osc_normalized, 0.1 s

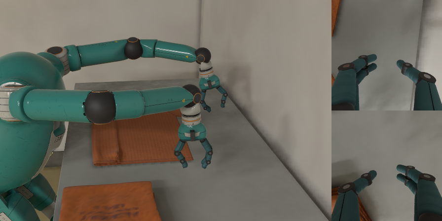R 635 -206 81, 10 0 -100, 100 0 10, 44, tips 0 -31 146, 12 30 146, -12 30 147. L 747 304 80, 28 1 -96, 96 0 28, 44, tips 0 31 145, 12 -30 146, -12 -30 146. Base. Camera 564 -1425 763, -2 93 -38, 100 2 1

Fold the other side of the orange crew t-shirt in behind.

[0.000, 0.000, 0.000, 0.000, 0.000, 0.000, 0.29, 0.000, 0.000, 0.000, 0.000, 0.000, 0.000, 0.000, 0.000, 0.000, 0.000, 0.000, 0.000, 0.000, 0.000, 0.000, 0.30, 0.000, 0.000, 0.000, 0.000, 0.000, 0.000, 0.000, 0.000, 0.000, 0.000, 0.000, 0.000]
